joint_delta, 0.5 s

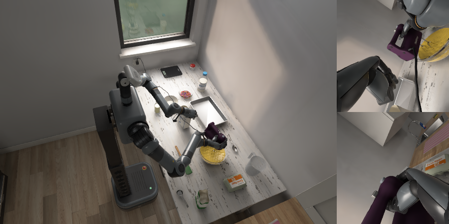R joints 30 41 -51 89 135 64 15, 701 -224 245, 95 30 3, 30 -95 -6, 27, tips 16 18 124, 25 63 123, 6 60 124, -16 81 121. L joints 41 46 -76 112 -14 -59 63, 565 28 235, 49 14 -86, -76 54 -35, 0, tips 23 -43 81, 23 -47 124, 6 -44 75, -13 -41 67. Torso joints 918. Base. Camera -48 -807 1552, 26 57 -78, 94 -35 6

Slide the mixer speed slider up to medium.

R491474490545502547466485t507534493i498479493m500496499r497493500 L499501500503497498501500t500499500i500499499m500500500r501500501 B500500500
